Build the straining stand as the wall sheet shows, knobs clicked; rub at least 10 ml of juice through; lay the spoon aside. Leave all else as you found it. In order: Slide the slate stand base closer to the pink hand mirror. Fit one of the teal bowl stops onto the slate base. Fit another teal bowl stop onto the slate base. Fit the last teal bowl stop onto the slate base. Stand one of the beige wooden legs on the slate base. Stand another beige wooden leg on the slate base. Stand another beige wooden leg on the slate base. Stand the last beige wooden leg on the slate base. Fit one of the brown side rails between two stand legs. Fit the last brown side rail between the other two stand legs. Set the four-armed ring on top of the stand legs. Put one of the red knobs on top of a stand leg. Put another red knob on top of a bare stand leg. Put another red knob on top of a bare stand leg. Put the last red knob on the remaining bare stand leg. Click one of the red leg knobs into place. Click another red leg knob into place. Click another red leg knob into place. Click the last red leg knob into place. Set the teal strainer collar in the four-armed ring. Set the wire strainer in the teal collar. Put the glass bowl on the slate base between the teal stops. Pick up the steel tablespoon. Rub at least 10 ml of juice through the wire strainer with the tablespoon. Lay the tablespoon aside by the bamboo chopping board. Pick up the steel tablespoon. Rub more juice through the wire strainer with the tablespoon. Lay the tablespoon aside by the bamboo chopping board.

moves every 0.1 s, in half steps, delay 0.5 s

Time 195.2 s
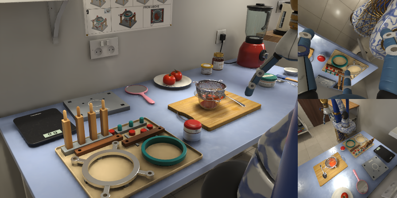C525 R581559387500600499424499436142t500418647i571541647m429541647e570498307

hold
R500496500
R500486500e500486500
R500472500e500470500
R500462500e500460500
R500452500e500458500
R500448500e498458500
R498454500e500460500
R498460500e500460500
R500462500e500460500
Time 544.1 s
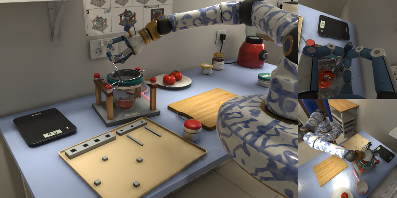C525 R464572502416548473470501595007t500484632i505505632m490506630e590525489

hold
R500500500
hold
hold
hold
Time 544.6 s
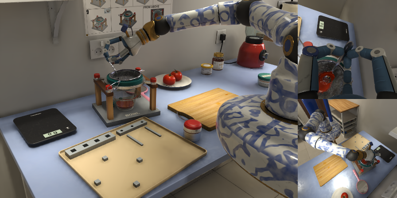C525 R464572502416547473470500595007t500484632i505505632m490506630e589525489

R520496505
R533494510
R509498505
R472508493
R454506485
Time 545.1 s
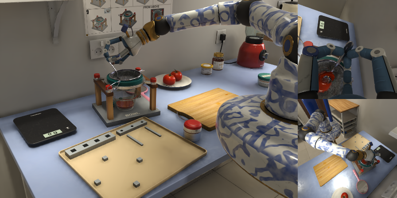C525 R464573502416548473470500595007t500484632i505505632m490506630e589525489

R460496486
R495496497e496502500
R529502508e529506504
R546498515e543502504
R538494513e535498502
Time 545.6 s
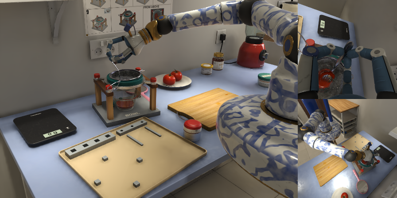C525 R464573502416548473469500595007t500484632i505505632m490506630e590525489

R505498503e506504501
R473508491e476506499
R455504486e462502496
R459496488
R493498496
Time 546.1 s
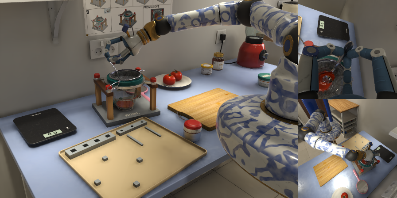C525 R465572503416548473470500595007t500484632i505505632m490506630e591525489

R529502508
R546496515
R540494514
R505500503
R471508490
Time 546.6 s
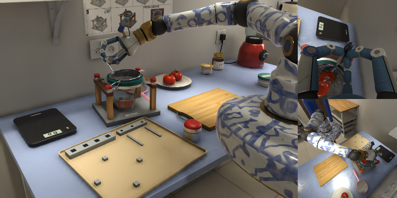C525 R460572501416548473470501595007t500484632i505505632m490506630e586525489

R456504485
R462496487
R495498497
R527502509
R544498515
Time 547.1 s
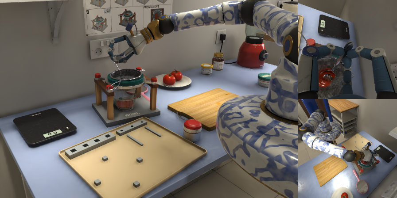C525 R467572503416547473470500595007t500484632i505505632m490506630e592525489

R541494512
R506500501
R473508491
R455504486
R461496489
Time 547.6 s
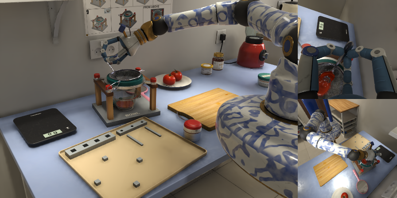C525 R463572502416548473470500595007t500484632i505505632m490506630e589525489

R493498496
R528502507e529508504
R546498515
R540494514
R505498503
